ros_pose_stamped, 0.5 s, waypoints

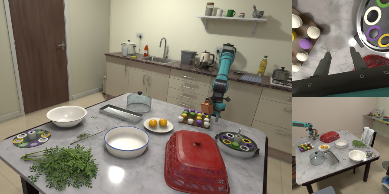R 522 263 123, 0 1 -100, 12 99 1, 48. Base. Camera 1602 875 654, -59 -73 -34, -79 60 9
pose: {position: {x: 0.5215, y: 0.2632, z: 0.1230}, orientation: {x: 0.060, y: 0.998, z: 0.004, w: 0.000}}
gripper: {position: 0.0478}
base: {forward: 0.0000, left: 0.0000, turn_left: 0.000}

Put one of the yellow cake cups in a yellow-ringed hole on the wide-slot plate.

pose: {position: {x: 0.4392, y: 0.1082, z: 0.0782}, orientation: {x: 0.064, y: 0.998, z: 0.000, w: 0.003}}
